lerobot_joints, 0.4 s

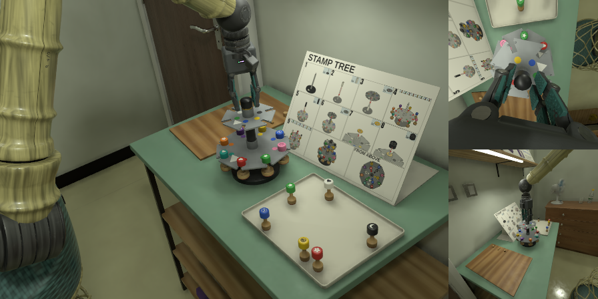R joints 158 -3 4 106 1 -52 128, 698 -172 235, 0 0 -100, -82 57 0, 39. Torso joints 498. Base. Camera -14 -983 779, 51 67 -54, 73 -67 -15
{"j1.pos": 158.0, "j2.pos": -2.6, "j3.pos": 3.6, "j4.pos": 105.9, "j5.pos": 1.0, "j6.pos": -52.1, "j7.pos": 128.1, "grip.pos": 35, "t1.pos": 498.4, "forward.pos": 0.0, "left.pos": 0.0, "turn_left.pos": 0.0}

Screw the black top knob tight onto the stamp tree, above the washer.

{"j1.pos": 156.4, "j2.pos": 8.4, "j3.pos": 13.0, "j4.pos": 105.9, "j5.pos": -16.1, "j6.pos": -53.8, "j7.pos": 92.8, "grip.pos": 35, "t1.pos": 498.7, "forward.pos": 0.0, "left.pos": 0.1, "turn_left.pos": 0.0}
